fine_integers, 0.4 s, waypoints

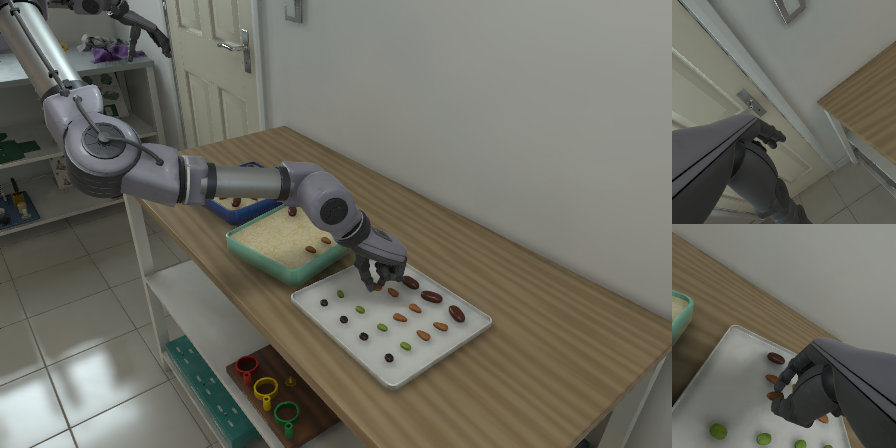R 444 -652 50, 0 0 -100, 96 -26 0, 1, tips 15 35 125, 21 58 126, 5 43 71, -11 40 63, -27 37 57. L 454 443 251, 0 0 -100, -100 0 0, 96, tips 15 12 123, 26 -105 124, 5 -106 125, -16 -106 122, -40 -102 103. Base. Camera -67 -1195 613, 52 68 -51, 80 -60 1
44440,-65188,4953,24944,19029,-7,76,1488,3481,12456,2137,5768,12563,500,4346,7101,-1138,4016,6288,-2706,3750,5740,45387,44303,25056,22191,-22227,14,9600,1501,1197,12309,2592,-10543,12444,500,-10619,12530,-1611,-10633,12169,-3972,-10202,10319,0,0,0

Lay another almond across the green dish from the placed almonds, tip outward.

42915,-56541,8261,24569,19618,32,0,1537,3803,12393,2134,5463,12484,500,4342,7138,-1133,4016,6325,-2703,3752,5731,45386,44303,25069,22193,-22229,8,9600,1500,1194,12310,2592,-10540,12445,500,-10616,12531,-1611,-10632,12169,-3972,-10201,10319,2,1,2
